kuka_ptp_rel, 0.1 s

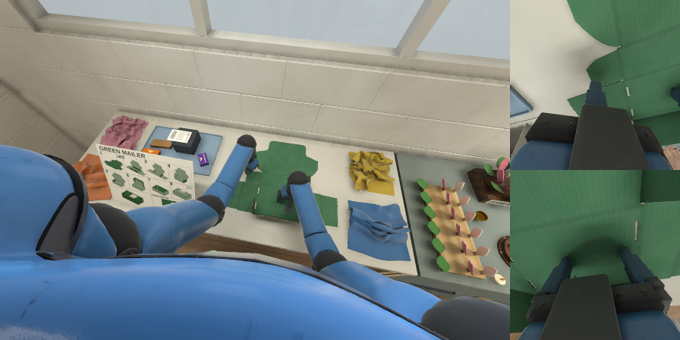R joints -21 11 73 0 -83 19, 464 -64 15, 1 0 -100, 5 -100 0, 94. L joints -7 21 65 0 -86 -22, 556 161 56, 0 0 -100, -47 -88 0, 0. Torso joints 756. Base. Head 13 60. Camera 91 15 906, 49 12 -86, 23 -97 0

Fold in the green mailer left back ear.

R: GRIP(94.0)
L: PTP_REL {A1 0.72, A2 0.14, A3 -1.22, A4 0.02, A5 1.05, A6 5.27}
